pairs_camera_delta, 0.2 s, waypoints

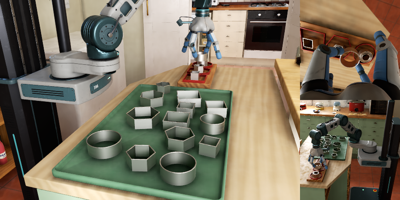R 228 -214 1246, 3 93 38, 74 -27 61, 54, tips 0 -36 157, 97 0 156, 0 37 157, -99 0 156. Base. Camera 383, -3 -93 -38

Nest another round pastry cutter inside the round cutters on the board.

position x=+14 y=-14 z=+38 rotation rx=+0.2 ry=+0.1 rz=-0.4 grip=-15 thumb thumb_x=+0 thumb_y=+7 thumb_z=-2 index index_x=+1 index_y=+0 index_z=+0 middle middle_x=+0 middle_y=-12 middle_z=-4 ring ring_x=+2 ring_y=+0 ring_z=+1 | base forward=+0 left=+0 turn_left=+0.0
